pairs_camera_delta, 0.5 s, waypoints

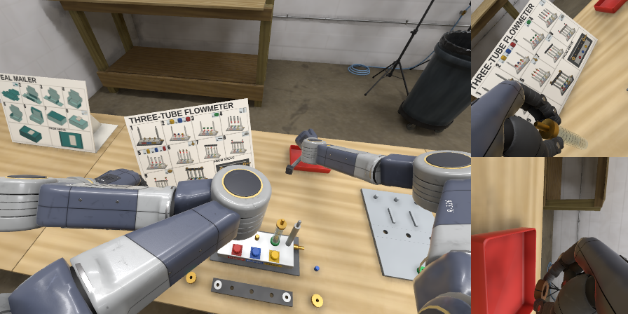R 308 -34 858, 64 24 73, -42 -68 60, 14, tips 15 24 124, 16 62 125, 7 44 65, -10 43 57, -22 42 52. L -236 114 518, 2 63 77, -34 73 -59, 13, tips 15 -31 124, 24 -58 125, 6 -58 125, -10 -43 56, -22 -42 51. Base. Head 0 49. Camera 699, 0 -66 -75

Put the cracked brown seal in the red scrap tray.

R: position x=+4 y=+28 z=+30 grip=-14 thumb thumb_x=+1 thumb_y=+6 thumb_z=-1 index index_x=+1 index_y=-7 index_z=-1 middle middle_x=+0 middle_y=+0 middle_z=+0 ring ring_x=+0 ring_y=+0 ring_z=+0 little little_x=+1 little_y=-1 little_z=+1 | L: position x=+0 y=+0 z=+0 grip=-13 thumb thumb_x=+2 thumb_y=-21 thumb_z=-7 index index_x=-2 index_y=+9 index_z=-3 middle middle_x=-1 middle_y=+12 middle_z=-6 ring ring_x=+0 ring_y=+0 ring_z=+0 little little_x=+0 little_y=+0 little_z=+0 | base forward=+0 left=+0 turn_left=+0.0
